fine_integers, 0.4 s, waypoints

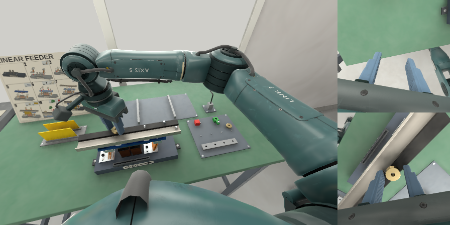R 390 101 165, 0 -1 -100, 59 81 -1, 35. L 329 413 233, 1 0 -100, -43 -90 -1, 45. Base. Head -11 45. Camera 109 -16 488, 69 -14 -71, -19 -98 0
38982,10138,16510,-9720,-29870,170,3546,32889,41346,23288,-30568,6958,-161,4536,0,0,0,-1940,7861

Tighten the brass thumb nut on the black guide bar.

38985,10133,16518,3062,-31195,152,3546,32906,41338,23296,-30568,6957,-163,4536,8,-3,-1,-1938,7860
